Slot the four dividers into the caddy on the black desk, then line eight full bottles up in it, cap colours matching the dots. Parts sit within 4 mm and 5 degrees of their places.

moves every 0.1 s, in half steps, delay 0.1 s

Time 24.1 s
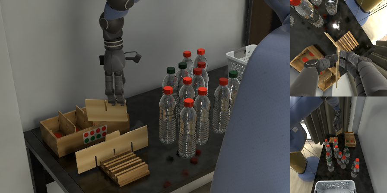C528 R472668560504600492479493403000t500489675i515509677m485509678e563539610

R464532598502558500500e504552537
R464538596502558500500e502554534
R467540591502556502500e500554530
R472538581504550502500e499550526
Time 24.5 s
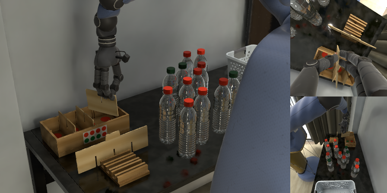C528 R464675581501600490439493421000t500489675i515509677m485509678e564549617

R478530562504538500500e496540520
R485518538502526500500e495528511
R492508517502512502500
hold
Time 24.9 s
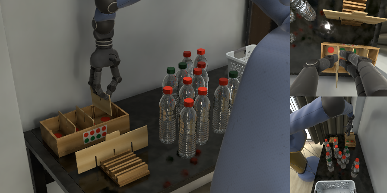C528 R459681596498600491419493442000t500489675i515509677m485509678e563556621

hold
hold
R500506496502500502500
R501514494503502504500
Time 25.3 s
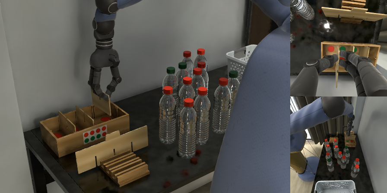C528 R459682597497600492418493443000t500489675i515509677m485509678e564557621

R501514494
R500510498
R498508500
R498506500
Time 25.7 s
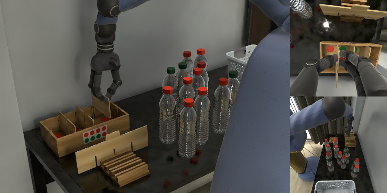C528 R459685596495600493417492444000t500489675i515509677m485509678e564559623

R498506498
R500510496504500502500
R503518492505500505500
R505526491507500505500
